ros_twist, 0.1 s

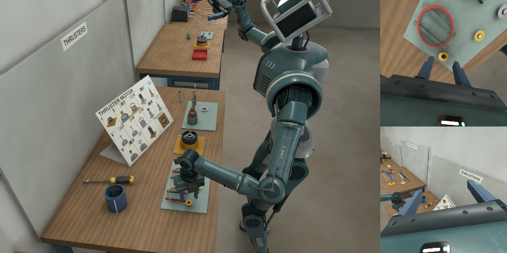R 405 -164 655, 73 68 -7, 65 -64 41, 110. L 392 350 63, 0 0 -100, -90 -44 0, 47. Base. Camera 290 1103 990, 10 -79 -60, -99 -13 0

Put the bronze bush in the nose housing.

right_twist: {linear: {x: 0.000, y: 0.000, z: 0.000}, angular: {x: 0.00, y: 0.00, z: 0.00}}
right_gripper: {position: 0.110}
left_twist: {linear: {x: 0.003, y: -0.001, z: -0.081}, angular: {x: 0.00, y: 0.00, z: 0.00}}
left_gripper: {position: 0.047}
cmd_vel: {linear: {x: 0.000, y: 0.000}, angular: {z: 0.00}}
